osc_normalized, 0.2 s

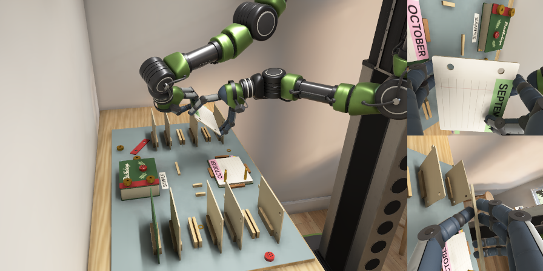R 521 -147 1040, -73 -55 -40, -57 17 80, 1, tips 0 -9 145, 12 9 147, -12 9 147. L 490 -70 1008, 66 -10 -75, 75 1 66, 104, tips 0 61 145, 12 -60 147, -12 -60 146. Base. Camera 726 867 1484, -21 -85 -48, -97 23 1

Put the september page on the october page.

[0.034, -0.001, 0.029, 0.000, 0.000, 0.000, 0.88, 0.000, -0.022, 0.001, 0.000, 0.023, 0.002, 0.000, 0.022, 0.002, -0.051, -0.001, -0.043, 0.000, 0.000, 0.000, -0.41, 0.000, 0.000, 0.000, 0.000, 0.000, 0.000, 0.000, 0.000, 0.000, 0.000, 0.000, 0.000]
